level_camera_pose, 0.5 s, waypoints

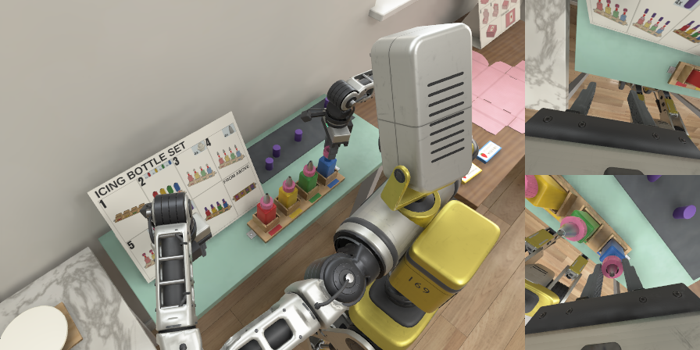R 204 808 720, 0 100 0, -16 0 99, 34. L -161 754 344, -1 100 0, 74 0 67, 57. Base. Camera 947, 0 79 61, 100 0 0
R551702430500600500484500599034 L460688336499600500574500567057 B500500500

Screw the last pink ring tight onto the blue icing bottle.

R551706430500600500527500596000 L460689336500600500575500566057
